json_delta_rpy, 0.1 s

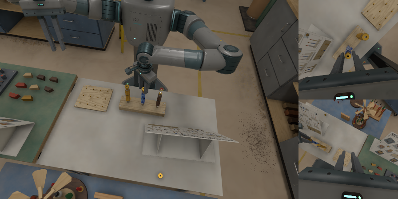R 534 -303 1289, 37 13 -92, 34 -94 0, 25. L 495 54 1034, 0 1 -100, -66 -75 0, 33. Base. Camera 998 111 1756, -52 -2 -85, -15 99 7

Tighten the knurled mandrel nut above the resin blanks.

{"left": {"position": {"x": 0.1, "y": -0.2, "z": 2.5}, "rotation": {"roll": 0.1, "pitch": 0.0, "yaw": 10.8}, "grip": 0.30}}
